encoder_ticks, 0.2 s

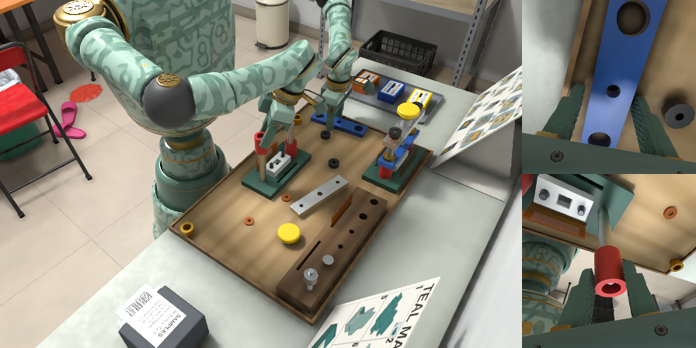R joints 93 16 -95 94 145 -127 84, 392 -75 171, -29 -24 -93, 64 -77 0, 30. L joints 58 52 -77 110 92 -98 93, 407 245 22, 0 0 -100, 11 -99 0, 51. Torso joints 355. Base. Camera 870 -676 822, -45 54 -71, 79 61 -4
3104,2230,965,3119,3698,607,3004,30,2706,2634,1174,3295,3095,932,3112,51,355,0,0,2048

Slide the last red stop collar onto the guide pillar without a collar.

3103,2229,965,3116,3697,606,3003,0,2706,2634,1174,3295,3095,931,3112,51,355,0,0,2048
